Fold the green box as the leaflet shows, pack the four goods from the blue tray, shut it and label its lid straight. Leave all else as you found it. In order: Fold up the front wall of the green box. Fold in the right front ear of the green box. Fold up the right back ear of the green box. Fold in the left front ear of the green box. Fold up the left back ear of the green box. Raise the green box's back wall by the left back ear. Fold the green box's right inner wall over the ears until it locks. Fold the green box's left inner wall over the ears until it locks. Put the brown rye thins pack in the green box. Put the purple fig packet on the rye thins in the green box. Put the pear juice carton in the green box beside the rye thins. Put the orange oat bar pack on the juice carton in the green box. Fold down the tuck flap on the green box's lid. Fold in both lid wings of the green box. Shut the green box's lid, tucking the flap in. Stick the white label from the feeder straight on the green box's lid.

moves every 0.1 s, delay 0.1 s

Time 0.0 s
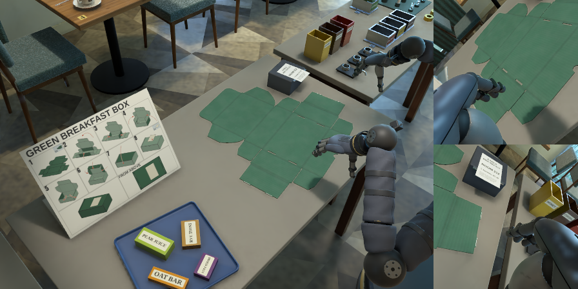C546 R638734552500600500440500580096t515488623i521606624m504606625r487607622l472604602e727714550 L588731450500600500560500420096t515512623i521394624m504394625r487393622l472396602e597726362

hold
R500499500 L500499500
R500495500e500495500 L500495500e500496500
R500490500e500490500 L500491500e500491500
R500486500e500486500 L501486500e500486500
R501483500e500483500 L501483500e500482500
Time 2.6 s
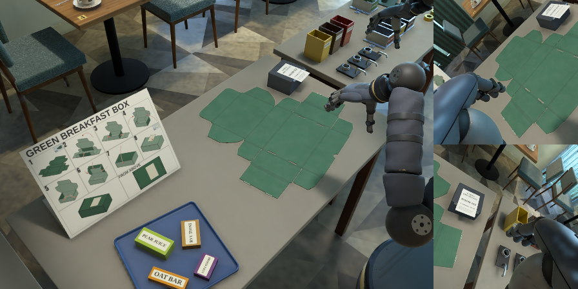C546 R638687553500600500440500580096t515488623i521606624m504606625r487607622l472604602e727668550 L588684450500600500560500420096t515512623i521394624m504394625r487393622l472396602e596679363

R500478500e500478500 L500479500e500479500
R500479500e500479500 L500480500e500480500
R500480500e500480500 L500479500e500480500
R500480500e500480500 L500479500e500479500
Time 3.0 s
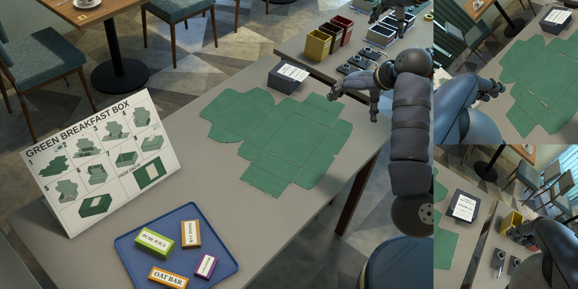C546 R638677553500600500440500580096t515488623i521606624m504606625r487607622l472604602e727658550 L588675450500600500560500420096t515512623i521394624m504394625r487393622l472396602e596670362

R500480500e500480500 L501480500e500480500
R500482500e501481500 L501483500e501483500
R501486499e502483500 L500487500e503487500
R501492500e502489500 L500492500e503491498
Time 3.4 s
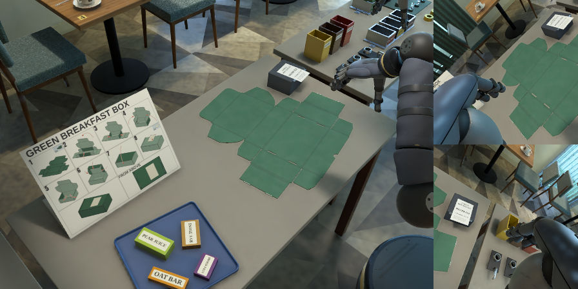C546 R638670553500600500440500580096t515488623i521606624m504606625r487607622l472604602e727650550 L588667450500600500560500420096t515512623i521394624m504394625r487393622l472396602e596661363

R500497500 L500496500e501496500
hold
hold
L500499500
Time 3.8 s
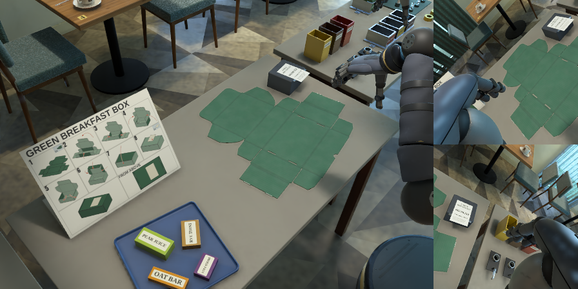C546 R638667552500600500440500580096t515488623i521606624m504606625r487607622l472604602e727647550 L588664450500600500560500420096t515512623i521394624m504394625r487393622l472396602e597659362

hold
hold
B500500506
B500500517
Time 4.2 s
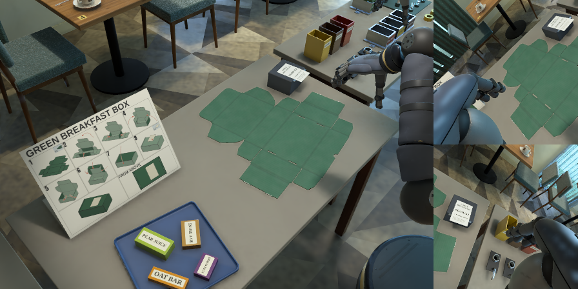C546 R638667552500600500440500580096t515488623i521606624m504606625r487607622l472604602e727647550 L588664450500600500560500420096t515512623i521394624m504394625r487393622l472396602e597659362

B500500533
R499499498 L499500498 B500500546
R498499497 L499500497 B500500557
B500500566
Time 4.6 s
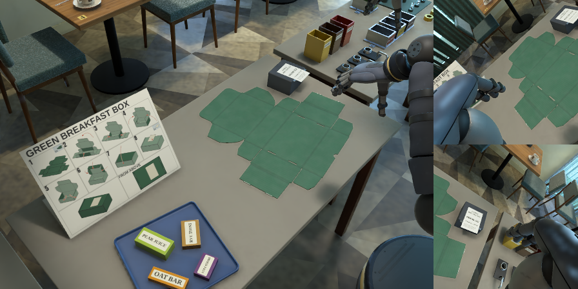C546 R628667546500600500434500575096t515488623i521606624m504606625r487607622l472604602e716647550 L586664439500600500566500425096t515512623i521394624m504394625r487393622l472396602e602659352

B500500572
R500499500 L501499499 B500500574
B500500572
B500500569
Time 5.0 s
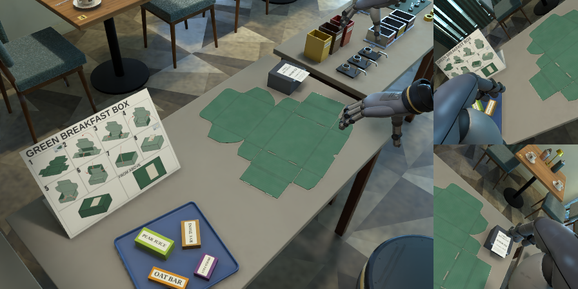C546 R604667524500600500420500560096t515488623i521606624m504606625r487607622l472604602e690647547 L586664411500600500581500441096t515512623i521394624m504394625r487393622l472396602e620660330

L500500500 B500500563
B500500554
R501500501 B500500542
R501500502 L501499502 B500500528
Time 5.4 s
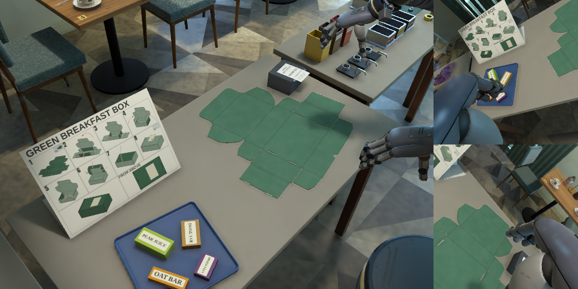C546 R587667500500600500410500543096t515488623i521606624m504606625r487607622l472604602e667647539 L591664385500600501590500457096t515512623i521394624m504394625r487393622l472396602e640660313

B500500513
R501500503 L500499503 B504500503
B513500499
B525500499
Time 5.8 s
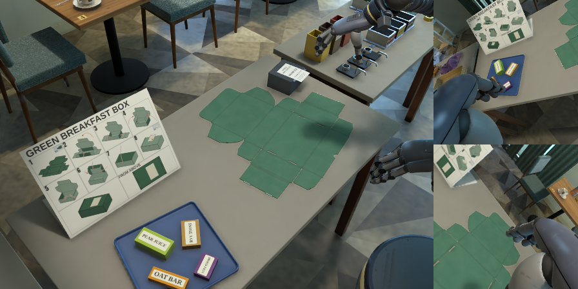C546 R583666493500600500408500538096t515488623i521606624m504606625r487607622l472604602e661647537 L593664379500600500592500462096t515512623i521394624m504394625r487393622l472396602e645659310

B537500499
B547500500
B555500500
B561500500
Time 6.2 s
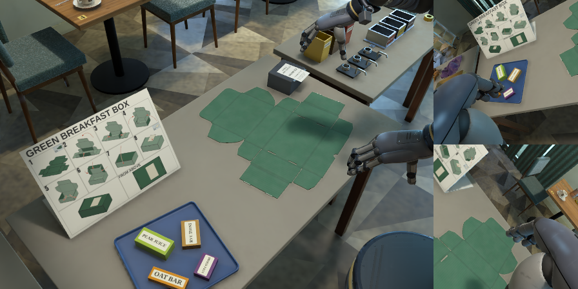C546 R573666498499600500408499538096t515488623i521606624m504606625r487607622l472604602e648647543 L583663384500600500592501462096t515512623i521394624m504394625r487393622l472396602e632659315

B564500499
B565500499
B564500500
B561500500
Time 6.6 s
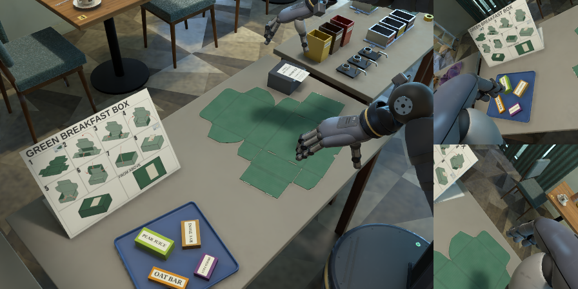C546 R545667510500600500408500539096t515488623i521606624m504606625r487607622l472604602e623647553 L554664396500600500592500462096t515512623i521394624m504394625r487393622l472396602e606659326

B555500500
B547500500
B537500500
B526500500
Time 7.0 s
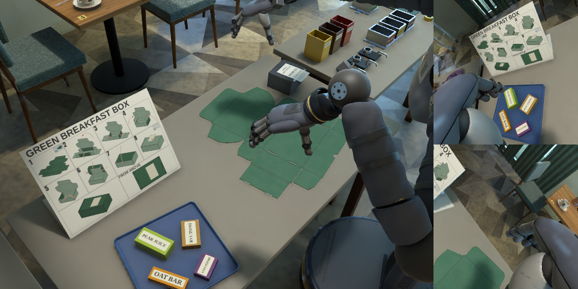C546 R522667520500600500408500539096t515488623i521606624m504606625r487607622l472604602e600647562 L531664405500600500592500462096t515512623i521394624m504394625r487393622l472396602e584659335

B514500500
hold
hold
hold
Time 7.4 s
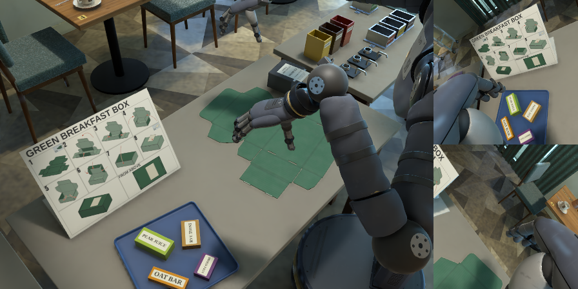C546 R515667522500600500408500539096t515488623i521606624m504606625r487607622l472604602e594647565 L524664408500600500592500462096t515512623i521394624m504394625r487393622l472396602e577659338

hold
L498501501
hold
hold
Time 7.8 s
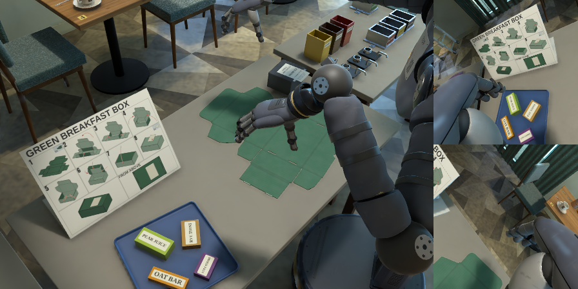C546 R516666522500600500408500539096t515488623i521606624m504606625r487607622l472604602e594647565 L525664408500600500592500462096t515512623i521394624m504394625r487393622l472396602e578659338

hold
B500500499
B500500489
B500500471
